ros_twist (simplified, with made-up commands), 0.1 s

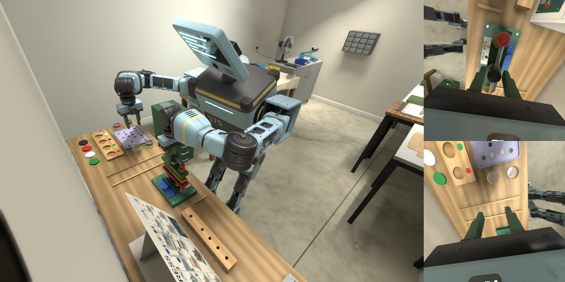R 414 -342 221, -1 -1 -100, -99 11 1, 46. L 408 -23 191, 0 -1 -100, 99 -12 0, 36. Base. Camera 804 539 761, -62 -54 -58, -68 73 5

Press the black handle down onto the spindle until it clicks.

right_twist: {linear: {x: 0.000, y: 0.000, z: 0.000}, angular: {x: 0.00, y: 0.00, z: 0.00}}
right_gripper: {position: 0.046}
left_twist: {linear: {x: -0.001, y: 0.000, z: 0.064}, angular: {x: 0.00, y: 0.00, z: 0.00}}
left_gripper: {position: 0.036}
cmd_vel: {linear: {x: 0.000, y: 0.000}, angular: {z: 0.00}}
